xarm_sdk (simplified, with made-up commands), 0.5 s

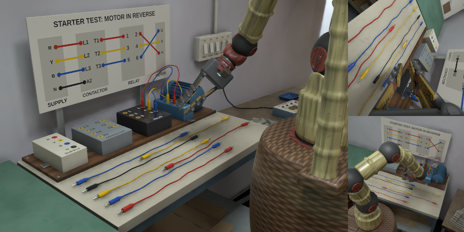R 520 -48 149, 41 57 -71, 52 49 70, 20. Base. Camera -239 847 561, 63 -69 -35, -74 -67 -1
arm.set_servo_cartesian([520.2, -48.4, 148.9, 135.4, -5.7, 138.5])
arm.set_gripper_position(129)
base.move(0.0, 0.0, 0.0)

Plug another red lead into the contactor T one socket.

arm.set_servo_cartesian([493.0, 0.8, 141.5, 153.6, 8.8, 186.5])
